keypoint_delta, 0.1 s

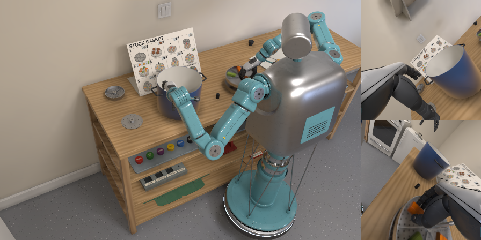R 420 1187 1541, 0 100 0, -98 0 -18, 21, tips 16 27 124, 21 63 125, 4 64 126. L -15 1036 1189, -11 94 32, 32 34 -88, 96, tips 15 12 123, 21 -106 124, 4 -106 125. Base. Camera 2128, 2 70 71, 100 -3 0

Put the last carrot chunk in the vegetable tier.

R498514501486500496514500502t501511497i500493498m501496498 L500500500 B500500500
